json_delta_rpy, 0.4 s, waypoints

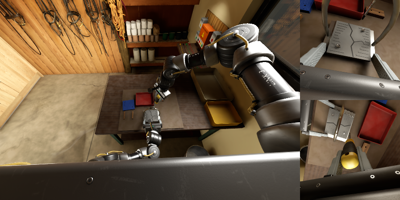R 548 -80 218, 10 14 -99, 83 53 16, 32. L 458 -34 35, 82 0 -57, 0 -100 0, 110. Base. Head -2 55. Camera 121 -2 818, 57 -2 -82, -4 -100 0

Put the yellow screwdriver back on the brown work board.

{"right": {"position": {"x": 5.6, "y": -26.8, "z": -14.7}, "rotation": {"roll": 19.2, "pitch": -6.4, "yaw": -3.0}, "grip": 0.00}, "left": {"position": {"x": -18.8, "y": 12.0, "z": 15.0}, "rotation": {"roll": 0.1, "pitch": 0.1, "yaw": -1.7}}}
